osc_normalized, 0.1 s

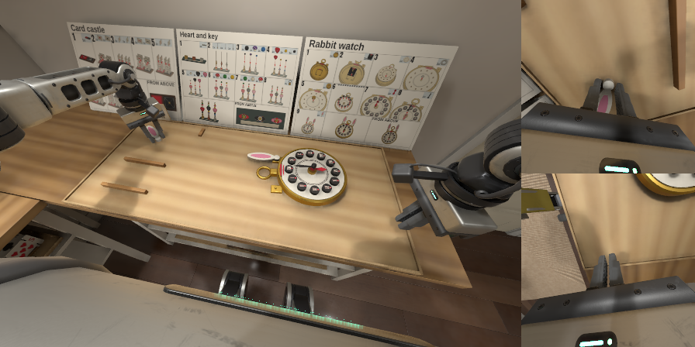R 300 -260 90, 0 0 -100, 100 8 0, 6. L 518 460 23, 0 0 -100, -79 61 0, 26. Base. Head 10 53. Camera 113 13 439, 59 10 -80, 17 -98 0

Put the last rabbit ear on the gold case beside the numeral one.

[0.000, 0.000, 0.000, 0.000, 0.000, 0.000, 0.86, 0.000, 0.000, 0.000, 0.000, 0.000, 0.000, 1.00, 0.000, 0.000, 0.000, 0.000, 0.000]
